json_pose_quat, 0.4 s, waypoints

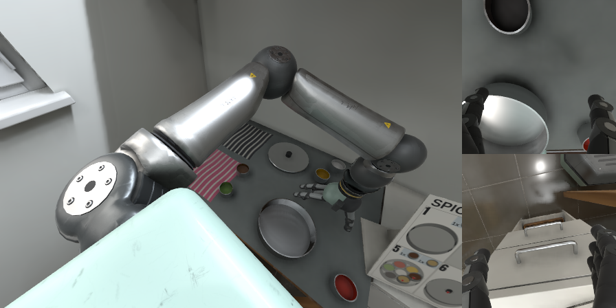R 354 -446 807, 0 0 -100, 0 100 0, 126, tips 0 -75 145, 23 74 147, 0 74 147, -23 74 147. L 485 -26 863, 0 0 -100, 0 -100 0, 126, tips 0 76 145, 23 -102 129, 0 -74 147, -23 -102 129. Base. Head 45 48. Camera 110 53 1389, 47 48 -74, 71 -71 0
{"right": {"position": [0.354, -0.446, 0.807], "rotation": [0.001, 0.000, -1.000, -0.001], "gripper": 0.126, "thumb": [0.000, -0.075, 0.145], "index": [0.023, 0.074, 0.147], "middle": [0.000, 0.074, 0.147], "ring": [-0.023, 0.074, 0.147]}, "left": {"position": [0.485, -0.026, 0.863], "rotation": [0.001, -1.000, 0.000, 0.001], "gripper": 0.126, "thumb": [0.000, 0.076, 0.145], "index": [0.023, -0.102, 0.129], "middle": [0.000, -0.074, 0.147], "ring": [-0.023, -0.102, 0.129]}, "base": [0.000, 0.000, 0.000], "head": [0.786, 0.836]}

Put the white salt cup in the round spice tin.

{"right": {"rotation": [0.000, 0.000, -1.000, 0.000]}, "left": {"position": [0.519, -0.018, 0.873], "rotation": [-0.002, -0.999, 0.020, -0.031], "gripper": 0.107, "thumb": [0.000, 0.062, 0.145], "middle": [0.000, -0.060, 0.147]}}
